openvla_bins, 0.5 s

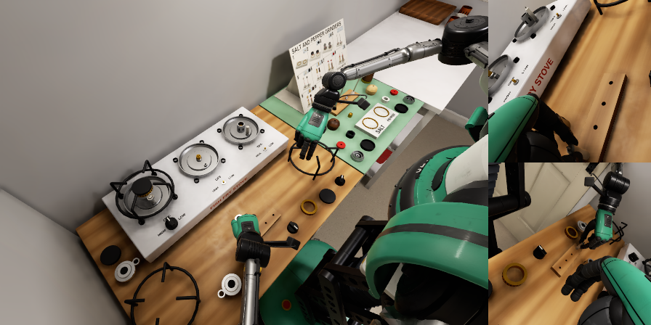R 212 -40 782, -1 59 81, -51 70 -51, 40, tips 15 19 125, 24 74 126, 7 75 126, -10 41 66, -21 39 59. L 20 230 749, -1 59 81, 11 80 -58, 0, tips 15 -35 124, 16 -56 126, 6 -44 69, -10 -41 61, -21 -40 55. Base. Camera 790, 2 -59 -81

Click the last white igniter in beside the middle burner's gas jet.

128 128 128 128 128 128 106 128 128 128 128 128 128 128 128 128 128 128 128 128 128 128 124 106 110 128 128 128 1 128 130 128 127 126 128 128 128 124 128 127 126 127 128 125 128 128 128
